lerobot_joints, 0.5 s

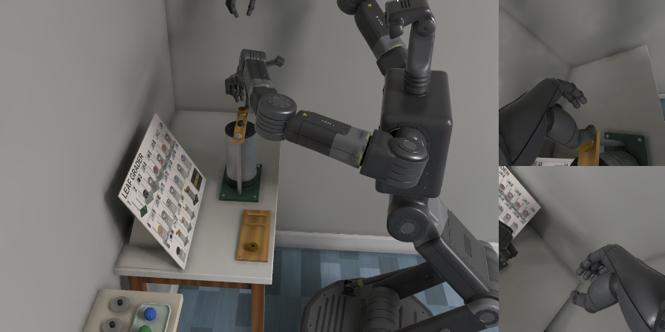R joints -41 140 51 43 136 -78 -30, 584 -405 484, 0 0 -100, 89 45 0, 27, tips 15 26 124, 21 68 126, 4 68 125, -12 68 121, -28 70 109. L joints 102 -6 -91 63 87 -56 20, 530 -202 255, 0 0 -100, -62 79 0, 41, tips 18 -23 123, 24 -79 125, 6 -79 125, -10 -40 66, -22 -39 60. Torso joints 270. Base. Camera 127 1312 1132, 20 -78 -59, -97 -24 0
{"right_j1.pos": -40.6, "right_j2.pos": 139.7, "right_j3.pos": 51.1, "right_j4.pos": 42.8, "right_j5.pos": 135.8, "right_j6.pos": -78.2, "right_j7.pos": -29.8, "right_grip.pos": 28, "right_thumb_x.pos": 14.5, "right_thumb_y.pos": 25.7, "right_thumb_z.pos": 124.4, "right_index_x.pos": 20.8, "right_index_y.pos": 68.2, "right_index_z.pos": 125.8, "right_middle_x.pos": 3.7, "right_middle_y.pos": 67.9, "right_middle_z.pos": 125.1, "right_ring_x.pos": -12.5, "right_ring_y.pos": 68.2, "right_ring_z.pos": 121.4, "right_little_x.pos": -27.5, "right_little_y.pos": 70.4, "right_little_z.pos": 109.4, "left_j1.pos": 102.3, "left_j2.pos": -6.0, "left_j3.pos": -91.4, "left_j4.pos": 62.7, "left_j5.pos": 86.9, "left_j6.pos": -56.4, "left_j7.pos": 20.3, "left_grip.pos": 43, "left_thumb_x.pos": 18.4, "left_thumb_y.pos": -22.9, "left_thumb_z.pos": 123.2, "left_index_x.pos": 24.0, "left_index_y.pos": -79.0, "left_index_z.pos": 125.0, "left_middle_x.pos": 6.4, "left_middle_y.pos": -79.4, "left_middle_z.pos": 125.0, "left_ring_x.pos": -9.9, "left_ring_y.pos": -39.9, "left_ring_z.pos": 65.9, "left_little_x.pos": -21.6, "left_little_y.pos": -39.2, "left_little_z.pos": 59.5, "t1.pos": 269.8, "forward.pos": 0.0, "left.pos": 0.0, "turn_left.pos": 0.0}

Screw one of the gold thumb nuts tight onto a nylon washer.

{"right_j1.pos": -41.0, "right_j2.pos": 139.6, "right_j3.pos": 51.1, "right_j4.pos": 42.8, "right_j5.pos": 135.9, "right_j6.pos": -78.1, "right_j7.pos": -29.9, "right_grip.pos": 29, "right_thumb_x.pos": 14.5, "right_thumb_y.pos": 25.7, "right_thumb_z.pos": 124.4, "right_index_x.pos": 20.9, "right_index_y.pos": 69.0, "right_index_z.pos": 125.8, "right_middle_x.pos": 3.7, "right_middle_y.pos": 68.0, "right_middle_z.pos": 125.0, "right_ring_x.pos": -12.4, "right_ring_y.pos": 68.2, "right_ring_z.pos": 121.4, "right_little_x.pos": -27.5, "right_little_y.pos": 70.6, "right_little_z.pos": 109.4, "left_j1.pos": 102.6, "left_j2.pos": -1.8, "left_j3.pos": -92.6, "left_j4.pos": 67.2, "left_j5.pos": 87.3, "left_j6.pos": -55.7, "left_j7.pos": 20.7, "left_grip.pos": 58, "left_thumb_x.pos": 14.9, "left_thumb_y.pos": -10.6, "left_thumb_z.pos": 124.4, "left_index_x.pos": 24.0, "left_index_y.pos": -79.5, "left_index_z.pos": 125.1, "left_middle_x.pos": 6.4, "left_middle_y.pos": -78.8, "left_middle_z.pos": 124.9, "left_ring_x.pos": -10.0, "left_ring_y.pos": -40.0, "left_ring_z.pos": 65.5, "left_little_x.pos": -21.4, "left_little_y.pos": -39.2, "left_little_z.pos": 59.6, "t1.pos": 271.3, "forward.pos": -0.2, "left.pos": 0.0, "turn_left.pos": 0.0}
